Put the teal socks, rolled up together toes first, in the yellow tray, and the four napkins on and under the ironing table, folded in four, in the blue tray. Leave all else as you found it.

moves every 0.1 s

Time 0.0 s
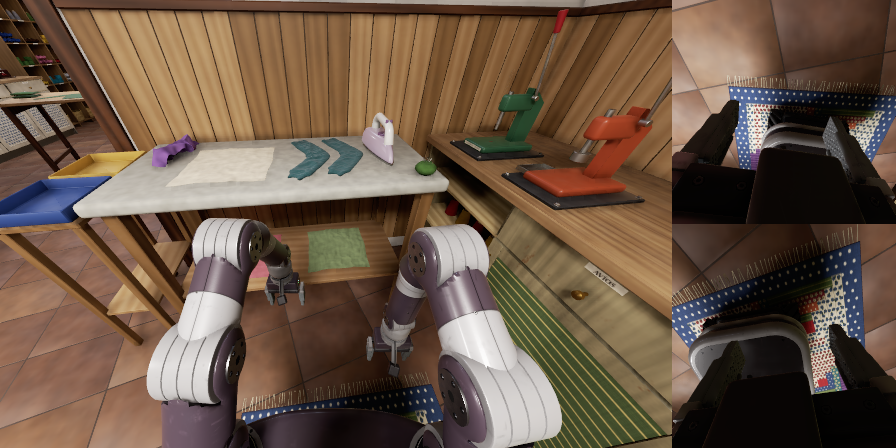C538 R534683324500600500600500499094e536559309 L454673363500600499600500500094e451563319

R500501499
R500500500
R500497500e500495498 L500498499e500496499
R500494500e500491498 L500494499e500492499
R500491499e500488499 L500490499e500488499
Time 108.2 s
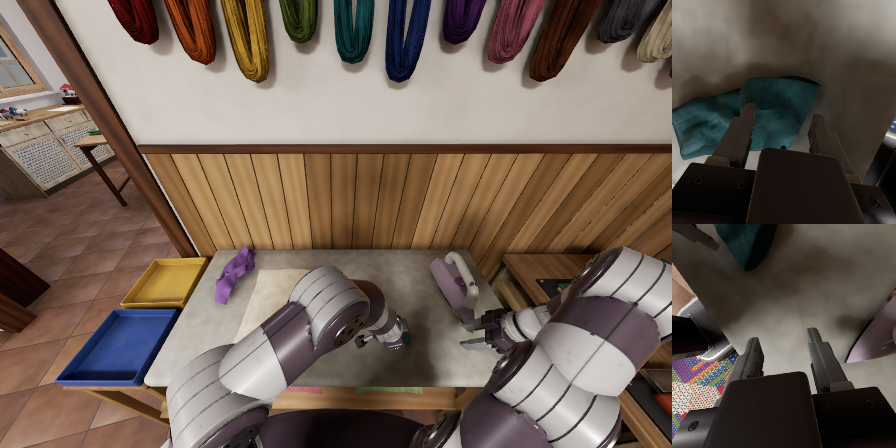C538 R591665327456587524547500588050e586556288 L543677336532589533517529406059e493568289

L498511497
L498510498
L498510497
L498510497
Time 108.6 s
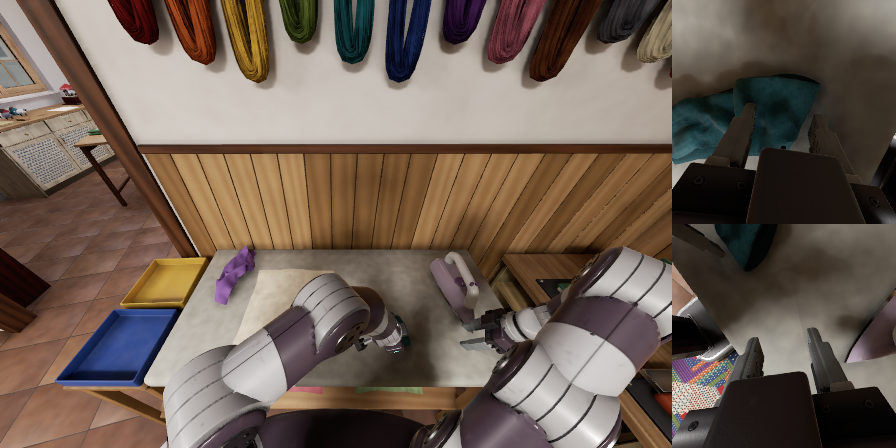C538 R591665327456587524547500588050e586556288 L543682335532589534517530406059e493572289

hold
hold
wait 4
L497502499
hold
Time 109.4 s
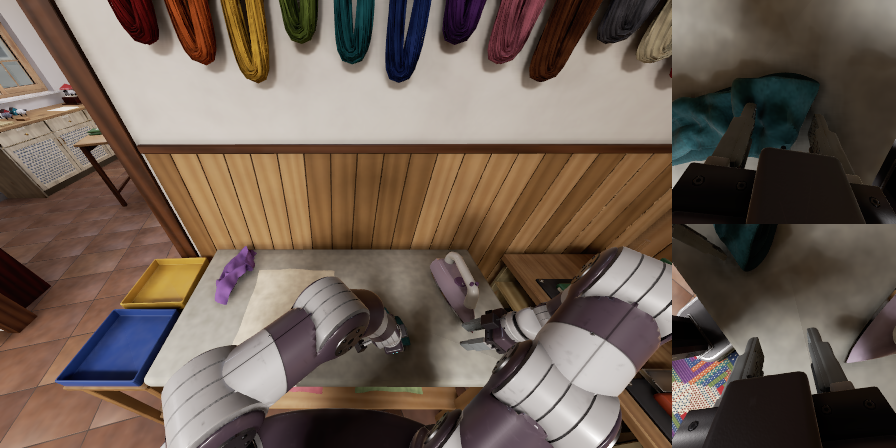C538 R591665327456587524547500588050e586556288 L543683335532589534517530406059e493573289

hold
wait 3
L498502498
hold
L498502498
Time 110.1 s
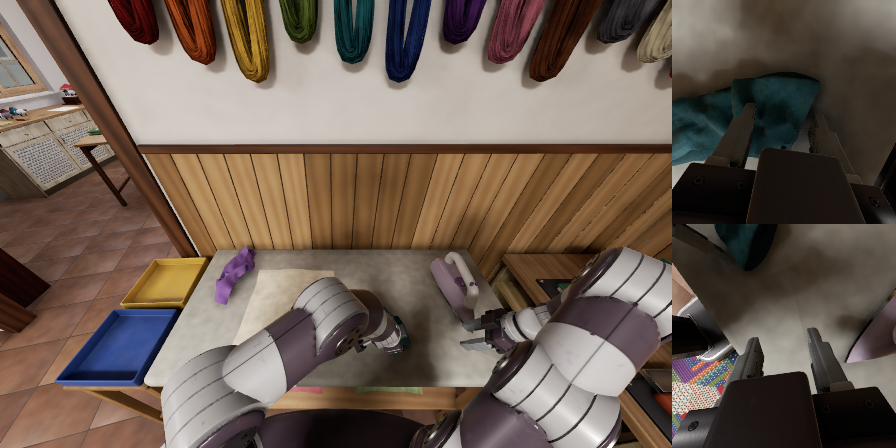C538 R591665327456587524547500588050e586556288 L542683336532589534517530406059e493574289

L499502499
L499503499
hold
L498502498
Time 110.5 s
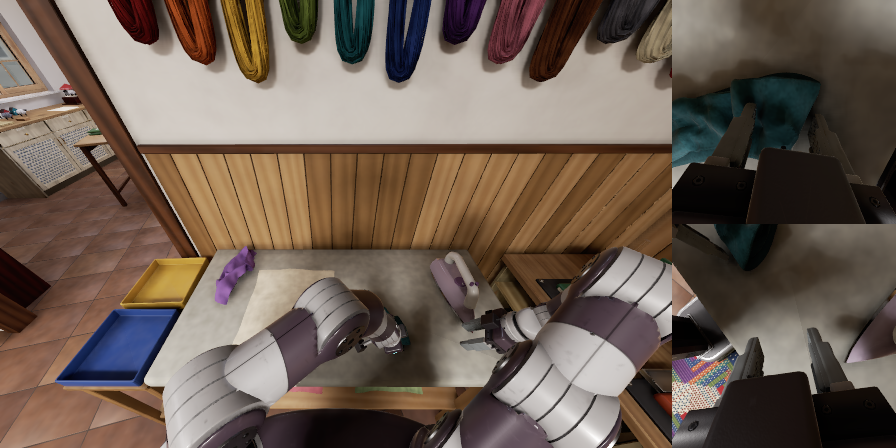C538 R591665327456587524547500588050e586556288 L543684336532589534517530406059e493574289

L498502499500500500497
L498502501
L498501502502500500497
L498501502504500500500
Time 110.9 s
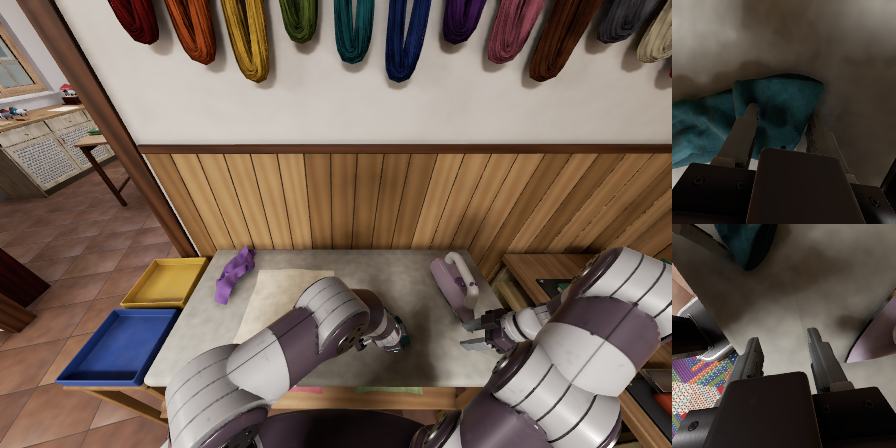C538 R591665327456587524547500588050e586556288 L543684337532588534517530406053e493575290

L498501502505500501497
L498501502506500501500
L497502502507500501497
L498501502507500501500
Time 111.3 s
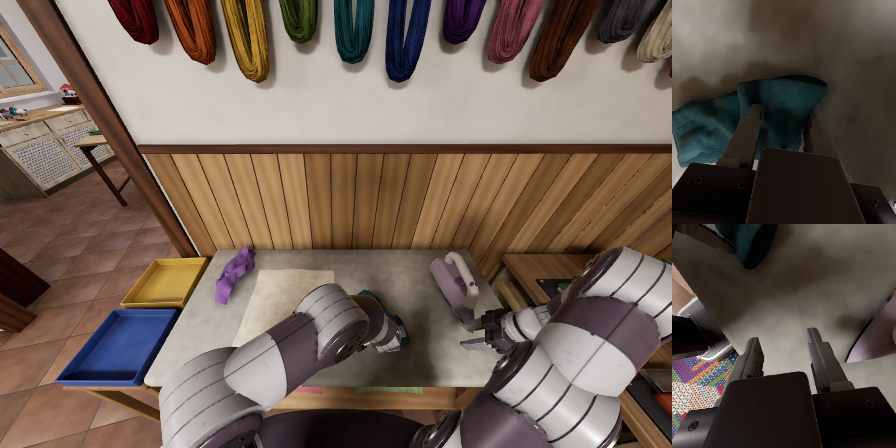C538 R591665327456586524547500588050e586556288 L542684339531585542516539409047e493577288

L498501502507500501497
L498502503508500501500
L498502503509500502497
L498502503511500502500
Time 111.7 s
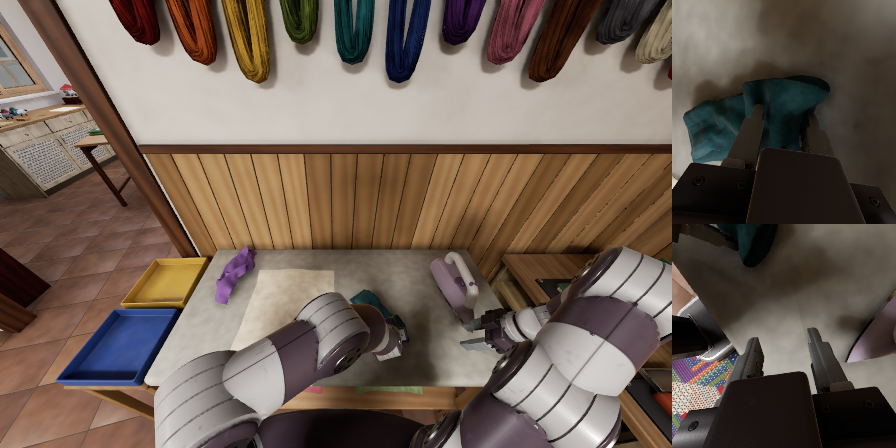C538 R591665328456586524547500588050e587557289 L542684340529581551515549414042e494579286

L498501503509500501497
L498501503
L499501502502500500497
L499500501
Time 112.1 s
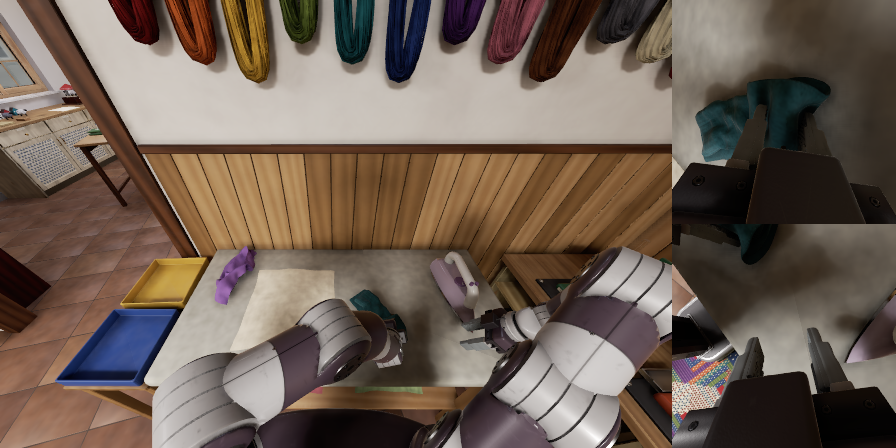C538 R591665328456587524547500588050e586556288 L542684341528577557515556418037e494580284

L499499499501500500497
hold
L500500498500500500497
L500501499
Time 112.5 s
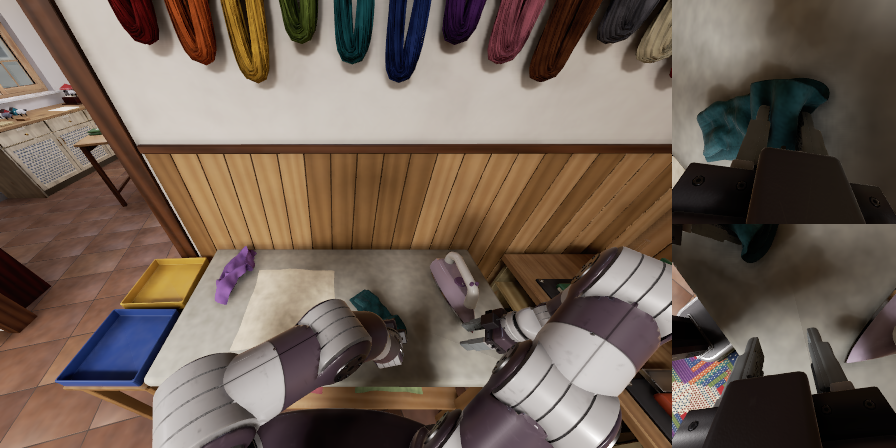C538 R591665328456587524547500588050e586556288 L542683341528577558514556418031e494580284

L499502499500500500497
L499502499
L499501499500500500497
L499501500
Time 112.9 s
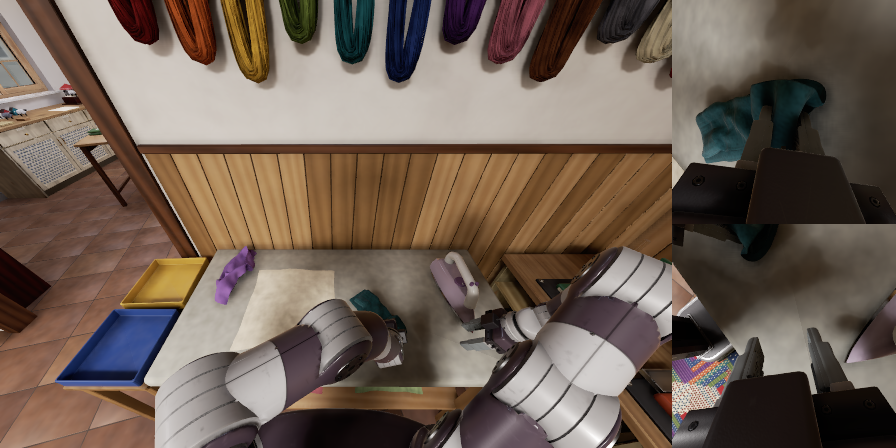C538 R591665328456587524547500588050e586556288 L542684341528577558514556418026e494580284

L499502500500500500497
hold
L499501499500500499497
hold
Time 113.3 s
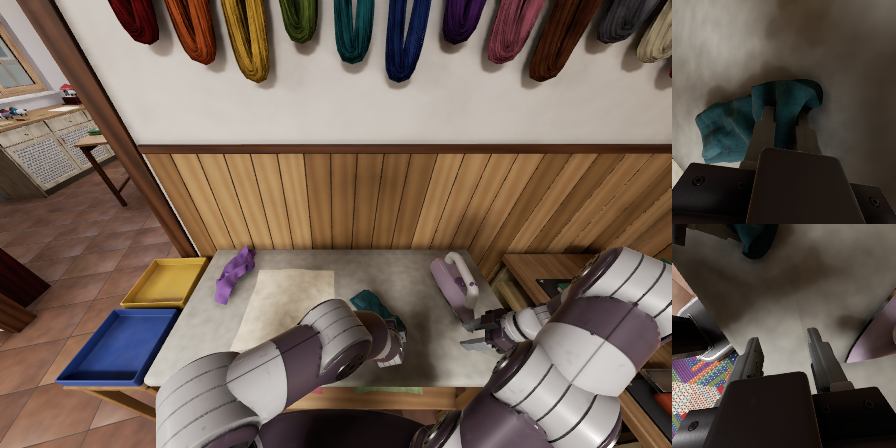C538 R591665328456587524547500588050e586556288 L542684342528577558515556418022e494581285

L499501499500500500497
hold
hold
L499502499
